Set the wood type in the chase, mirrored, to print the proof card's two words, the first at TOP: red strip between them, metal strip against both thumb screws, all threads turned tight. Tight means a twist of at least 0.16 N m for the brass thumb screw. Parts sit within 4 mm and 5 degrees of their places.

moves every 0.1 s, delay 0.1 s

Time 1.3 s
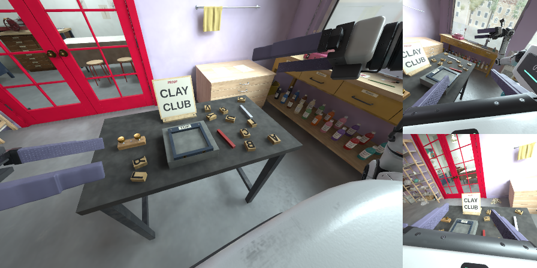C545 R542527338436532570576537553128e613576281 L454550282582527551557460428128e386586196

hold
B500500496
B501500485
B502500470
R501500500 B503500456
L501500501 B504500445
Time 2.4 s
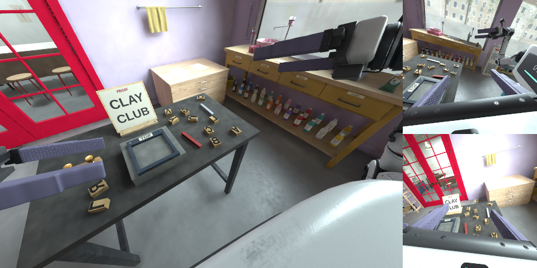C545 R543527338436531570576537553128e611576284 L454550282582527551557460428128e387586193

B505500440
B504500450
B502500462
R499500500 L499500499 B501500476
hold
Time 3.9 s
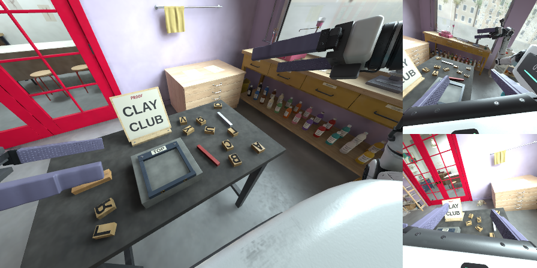C545 R542528338436532570576537553128e615575278 L454550281582527551557460428128e387586197

B514500529
R502499499 B506500513
R503499498 L502499499
R502499498
hold
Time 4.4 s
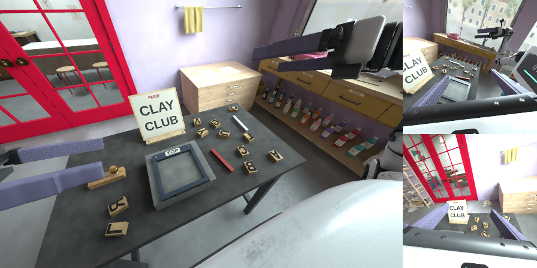C545 R542527338436532570576537553128e613575282 L454550281582527551557460428128e386586196

hold
R500504505500500500460 L495503501
R500509511500500500460 L490507501500499501500
R501518521499501499460 L481515503498497504500
R501527530497503497500 L471522505495494507500
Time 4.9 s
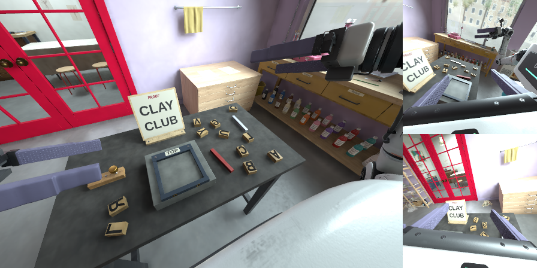C545 R542530342436532570577536553125e612577281 L451552282581528551559461429128e386586195

R502535538495506495460 L460529507492489512500
R503540544493509493471 L453535508489485517500
R504543546492510491500 L449537508488483519500
R505543547492510491500 L447538507488483519500
R505542546492510491500 L447537507489482519500
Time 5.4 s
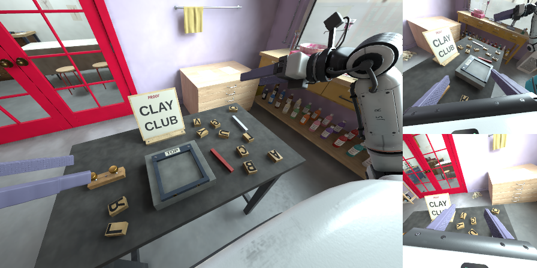C545 R543551364450548573587532538080e614575280 L427570286555557561583470453128e380577185

R504542546492511491500 L447536507490482519500e493484496
R505542546492511491500e491482525 L447535506490482519500e495489501
R506542546492511491500e476499530 L448534505491482518500e496493504
R505542546493511491500e466510532 L456529504493487513500
R504541546493511491500 L466524504496492508500
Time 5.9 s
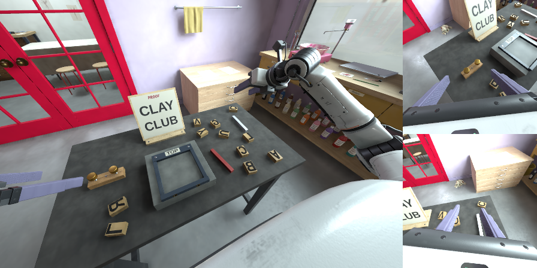C545 R546574389474565571597520516063e610566292 L399589289512580559599495487128e377569183

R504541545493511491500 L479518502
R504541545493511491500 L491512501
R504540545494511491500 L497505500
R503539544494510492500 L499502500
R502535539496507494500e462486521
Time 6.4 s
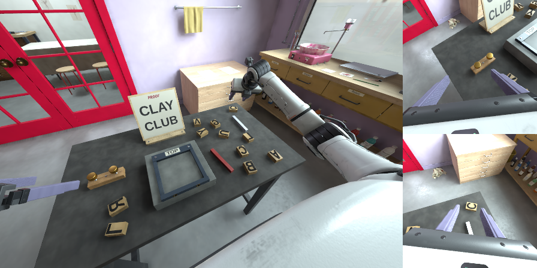C545 R548597414500577564600505495063e587570308 L391596290505582557600500491128e377569182

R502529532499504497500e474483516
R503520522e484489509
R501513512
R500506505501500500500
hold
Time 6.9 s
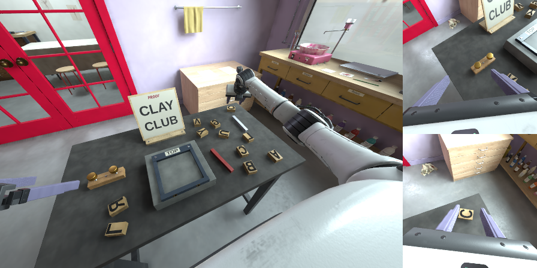C545 R549610426506579561599500490063e573564315 L391596290505582557600500491128e377569182

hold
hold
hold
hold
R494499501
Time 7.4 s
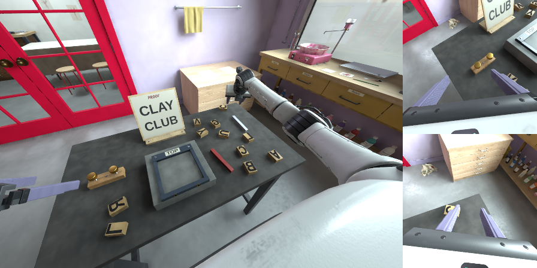C545 R549610426506579562599500490063e572564315 L391596290505582557600500491128e377569182

R486498503
R476497505500501500500e481489508
R470496506e475484510
R476499505500501500500e479488506
R486503503e486494503
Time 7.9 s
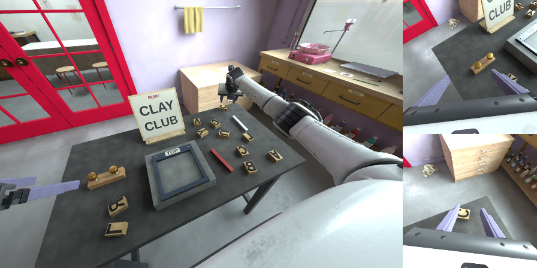C545 R538609429507579561599500489063e565560318 L391596290505582557600500491128e377569182

R495504501
R498501500500500500500
hold
hold
hold
R498505500
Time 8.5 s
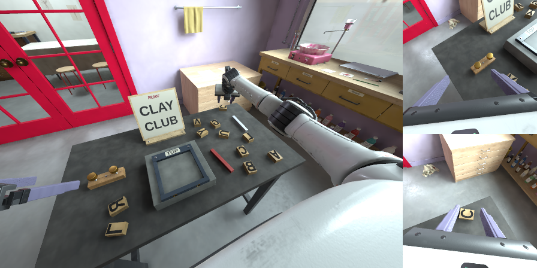C545 R536610429507579561599500488063e561559319 L391597290505582557600500491128e377569182

R496511500500501500500
R495519499
R497523499500501500500e493503501
R499520500
R500512501
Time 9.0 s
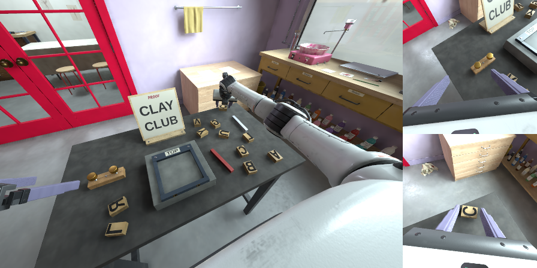C545 R534619429508579561599500487063e558560318 L391597290505582557600500491128e377569182

hold
hold
R500500499
R500501499500500500479
R500501500
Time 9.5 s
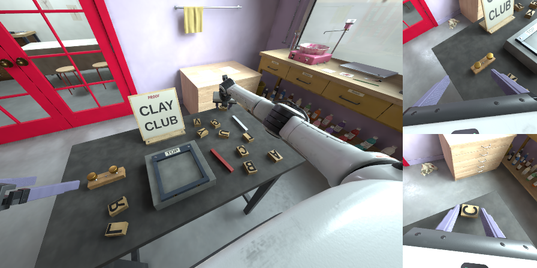C545 R534621429508579561599500487063e557561318 L391596290505582557600500491128e377569182

hold
hold
hold
hold
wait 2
R500493500500500500490
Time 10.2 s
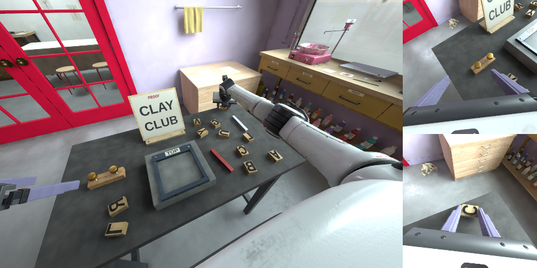C545 R534621429508579561599500487049e557561318 L391596290505582557600500491128e377569182

R499486498
R494481486499498499500
R487480470496493498500
R480483455491483496500
R475487446487473495500
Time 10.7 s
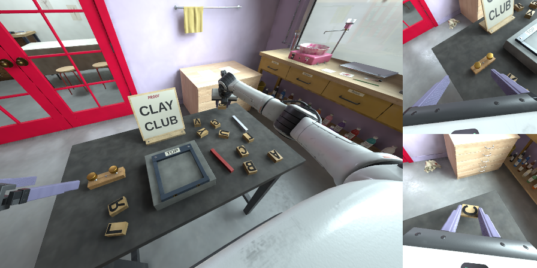C545 R530612420505581559600497495049e565561318 L391596290505582557600500491128e377569182

R474490441486466494500
R473491441486462495500
R473491440487460497500
R472491440489460499500
R472490440491460501500
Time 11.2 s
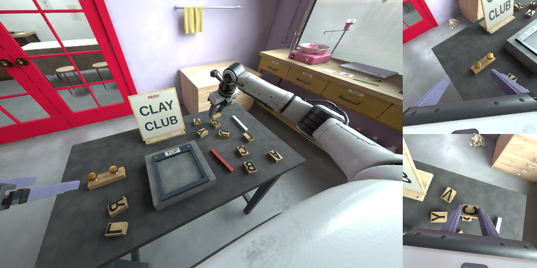C545 R516607388482592535581494559049e580559315 L391596290506582557600499491128e377569182

R472489441492459504500
R473489441494459506500
R473489440496460508500
R473488440498460511500
R473487440499460513500
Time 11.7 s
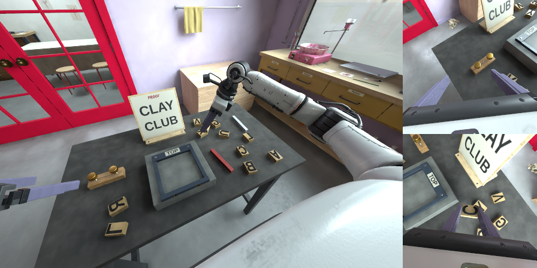C545 R501601356459591503519505598049e587560312 L391596290505582557600500491128e377569182

R473487440500462515500
R473489441501466515500
R476493447501475512500
R480500456500485508500
R489507474500494505500
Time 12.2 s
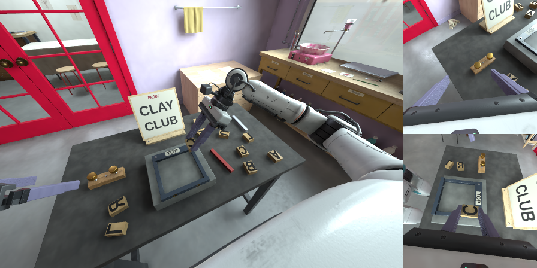C545 R488596325445580476461501592049e588565309 L391596290505582557600500491128e377569182

R496511491500498502500
R500508500
hold
hold
hold
hold
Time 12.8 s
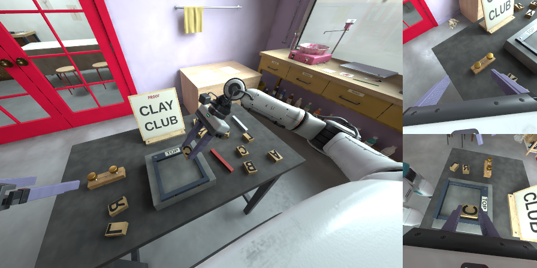C545 R486600321444579474457500590049e589567308 L391596290505582557600500491128e377569182

R500506500500501500500
R500512500500502499500
R500515500
R500514500
R501512500
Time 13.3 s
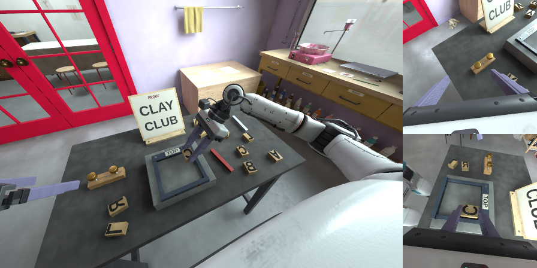C545 R486605321444579475459500591049e590569307 L391596290505582557600500491128e377569182

R501509500
R502506501
R502504501500500500510
R501502501500500500505
hold
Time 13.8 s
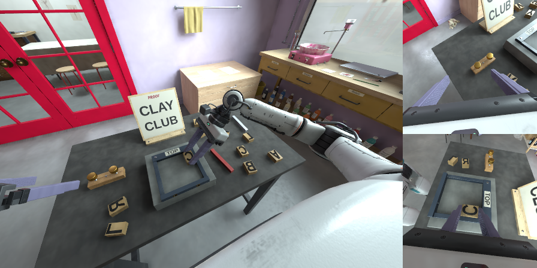C545 R487608321444579475459500591049e590570306 L391596290505582557600500491128e377569182

R501500501500500500500
hold
hold
hold
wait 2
R500494499
